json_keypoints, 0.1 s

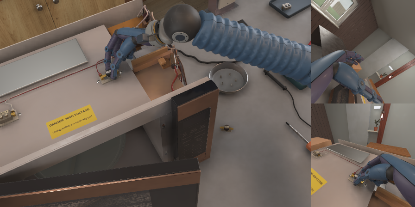R 931 -448 328, 33 57 -75, 90 -44 5, 3, tips 16 27 145, 15 53 142, 6 36 71, -9 35 60. L 655 46 638, 65 -75 9, -76 -65 5, 116, tips 15 27 139, 23 -111 142, 6 -111 142, -11 -111 137. Camera 519 33 1037, 30 -50 -82, -90 -44 -6
{"right": {"points": [891.3, -516.6, 418.1, 920.2, -443.1, 327.1, 941.0, -453.3, 328.3], "thumb": [15.8, 26.6, 144.6], "index": [15.5, 53.3, 141.8], "middle": [6.4, 36.2, 71.0], "ring": [-8.9, 34.5, 59.7]}, "left": {"points": [576.6, 136.4, 627.1, 603.4, 1.8, 641.2, 706.5, 90.5, 633.8], "thumb": [15.1, 26.8, 138.8], "index": [23.1, -110.9, 142.2], "middle": [6.0, -110.8, 142.1], "ring": [-10.5, -111.5, 137.5]}}

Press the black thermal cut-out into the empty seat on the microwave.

{"right": {"points": [892.0, -515.9, 411.0, 922.0, -443.1, 319.9, 940.0, -451.9, 321.0], "thumb": [15.8, 53.6, 141.6], "index": [18.5, 30.7, 130.9], "middle": [6.4, 36.2, 67.0], "ring": [-8.9, 35.5, 58.9]}, "left": {"points": [576.5, 136.4, 627.0, 603.4, 1.9, 641.3, 706.5, 90.6, 633.9]}}
